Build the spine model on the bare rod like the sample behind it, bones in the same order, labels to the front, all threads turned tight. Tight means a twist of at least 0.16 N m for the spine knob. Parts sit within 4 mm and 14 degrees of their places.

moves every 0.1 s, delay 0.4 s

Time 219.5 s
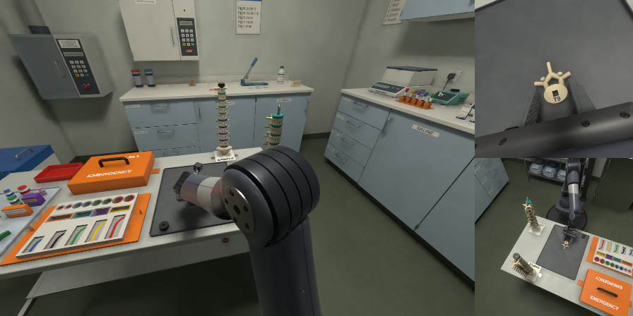C532 R457632385487577563598500520046e509540293 E488532

hold
hold
hold
R500498499
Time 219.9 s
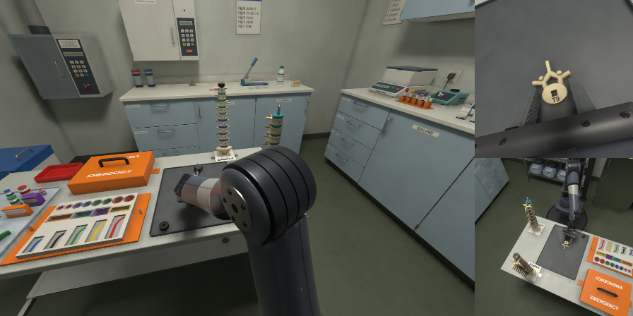C532 R457633385487577563598500520046e508540293 E488532

R500492499
R501484500
R503471500500499500490
R506459500
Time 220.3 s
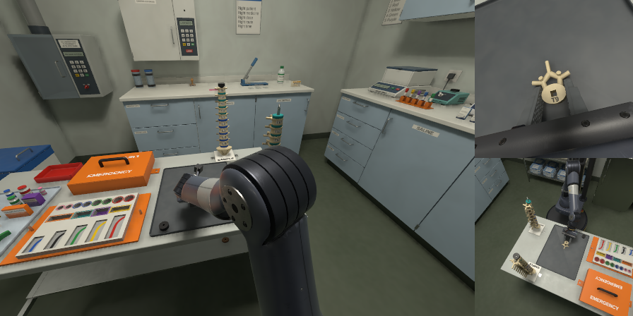C532 R457633385487577563598500519033e508540293 E488532

R512452500
R517451500
R523452501
R528454502
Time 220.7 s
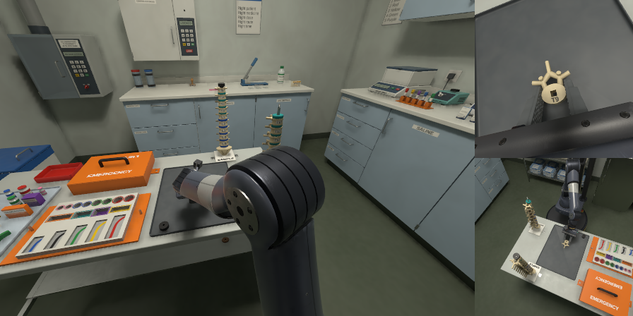C532 R458624385487577563598500520033e512537288 E488532

R530456502
R530457502500500500500
R531456502
R531456502500499500500
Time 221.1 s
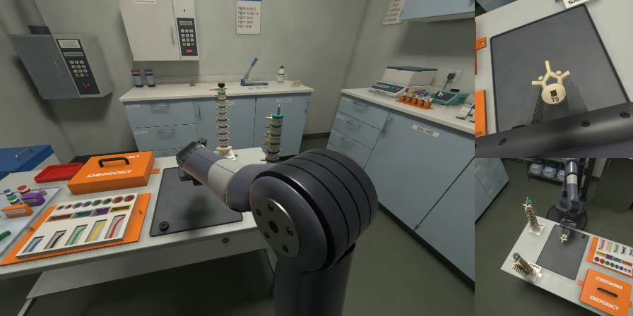C532 R464606385487577563598500520033e518535282 E488532

R531455502
R531456503
R530457503
R530457503
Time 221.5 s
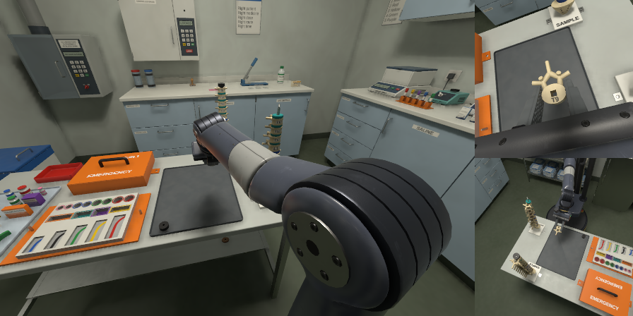C532 R477587387487577563598500520033e525533275 E488532

R531455502
R531456502500500500500
R531457503
R531458503
